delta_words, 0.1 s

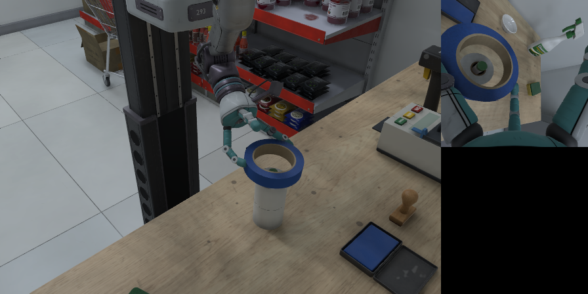R 64 444 551, 32 47 -82, -82 -29 -49, 119, tips 0 -95 105, 81 47 107, -22 12 122. Camera 627, 0 61 79, 100 0 0

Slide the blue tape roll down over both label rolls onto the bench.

R right 2 away 1 tipaway 0 close 5t500513510i500500500m517490491
